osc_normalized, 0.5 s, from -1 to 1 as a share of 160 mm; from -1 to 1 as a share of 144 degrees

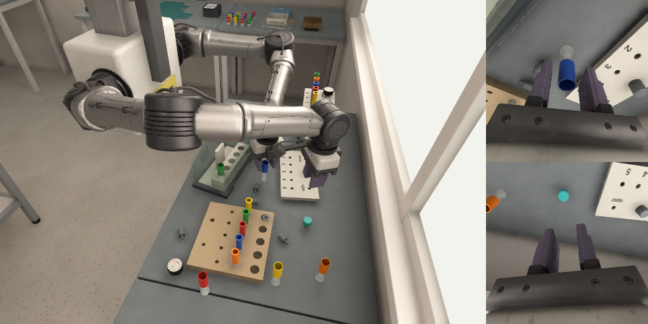R 631 -174 196, 0 0 -100, -53 85 0, 26. L 468 -36 75, 0 0 -100, 80 61 0, 38. Base. Camera 636 -747 739, -24 70 -67, 94 33 1

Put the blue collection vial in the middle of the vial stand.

[0.000, 0.000, 0.000, 0.000, 0.000, 0.000, 0.44, 0.003, 0.001, -0.002, 0.000, 0.000, 0.000, 0.60, 0.000, 0.000, 0.000]
